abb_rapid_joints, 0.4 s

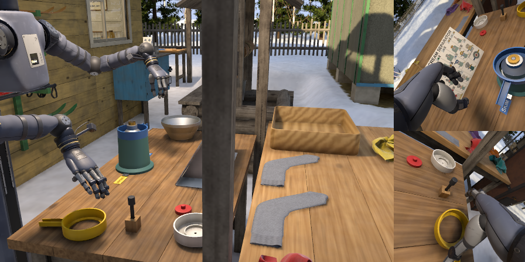R joints 6 60 -52 125 2 -85 104, 363 -314 119, 1 0 -100, 75 -66 1, 96, tips 15 -35 107, 21 129 108, 4 130 109, -13 130 105, -30 122 87. L joints 37 53 -28 99 79 -74 -27, 539 277 304, 0 -1 -100, -61 79 -1, 40, tips 15 -20 124, 23 -74 125, 6 -74 125, -10 -40 66, -21 -39 59. Torso joints 811. Base. Camera 669 -1314 614, 3 96 -29, 100 -3 -1
T_ROB_R: MoveAbsJ [5.7,59.5,-51.7,125.3,1.5,-85.4,104.3], vmax, fine, tool0;
T_ROB_R: g_MoveTo 96.0;
T_ROB_R: Set_thumb [15.0,-35.4,107.5];
T_ROB_R: Set_index [20.8,128.7,107.6];
T_ROB_R: Set_middle [4.2,129.8,109.4];
T_ROB_R: Set_ring [-12.6,129.7,105.3];
T_ROB_R: Set_little [-29.7,122.1,87.0];
T_ROB_L: MoveAbsJ [36.7,52.7,-28.4,99.0,78.8,-73.6,-26.5], vmax, fine, tool0;
T_ROB_L: g_MoveTo 39.6;
T_ROB_L: Set_thumb [15.4,-19.8,124.0];
T_ROB_L: Set_index [23.2,-74.4,125.3];
T_ROB_L: Set_middle [5.6,-74.4,124.7];
T_ROB_L: Set_ring [-9.9,-40.2,66.1];
T_ROB_L: Set_little [-21.5,-38.8,59.3];
Set_torso [811.4];
Set_base [0.0,0.0,0.0];

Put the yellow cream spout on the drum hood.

T_ROB_R: MoveAbsJ [3.1,55.6,-48.0,117.3,3.0,-89.5,113.9], vmax, fine, tool0;
T_ROB_R: Set_thumb [15.2,-35.5,107.3];
T_ROB_R: Set_middle [4.3,129.8,109.3];
T_ROB_R: Set_ring [-12.6,129.9,105.8];
T_ROB_R: Set_little [-30.4,124.2,84.1];
T_ROB_L: g_MoveTo 39.5;
T_ROB_L: Set_thumb [15.3,-19.9,124.0];
T_ROB_L: Set_index [23.1,-74.8,125.7];
T_ROB_L: Set_middle [5.6,-74.5,124.6];
T_ROB_L: Set_ring [-10.0,-40.2,65.6];
T_ROB_L: Set_little [-21.2,-38.9,59.4];
